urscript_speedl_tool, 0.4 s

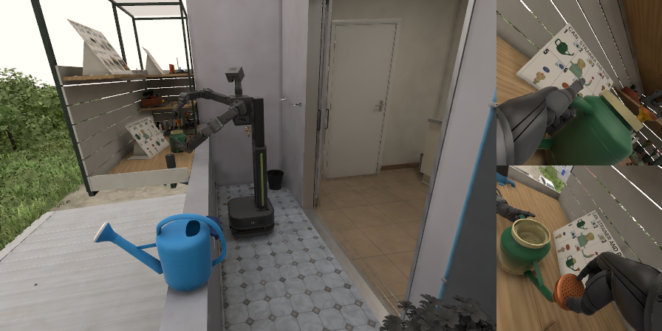R -645 347 2259, -1 100 0, -75 -1 -66, 19, tips 11 17 104, 12 61 105, 5 37 62, -8 34 56, -18 33 50. L -594 493 2001, -9 0 100, 100 1 9, 0, tips 57 -79 67, 19 -36 49, 4 -35 44, -10 -35 44, -24 -39 53. Base. Camera 594, -2 34 94, 100 5 0

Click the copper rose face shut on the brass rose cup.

speedl(in_tool([0.001, -0.001, 0.002, 0.00, 0.00, 0.00]), a=5) # right
rq_move(192) # right
set_thumb([0.000, 0.000, 0.000]) # right
set_index([0.000, 0.000, 0.003]) # right
set_middle([0.000, 0.000, 0.000]) # right
set_ring([0.000, 0.000, 0.000]) # right
set_little([0.000, 0.000, 0.000]) # right
speedl(in_tool([0.001, 0.001, 0.001, 0.00, 0.00, 0.00]), a=5) # left
rq_move(255) # left
set_thumb([0.000, 0.000, 0.000]) # left
set_index([0.000, 0.000, 0.000]) # left
set_middle([0.000, 0.000, 0.000]) # left
set_ring([0.000, 0.000, 0.000]) # left
set_little([0.000, 0.000, 0.000]) # left
set_base([0.000, 0.000, 0.000])
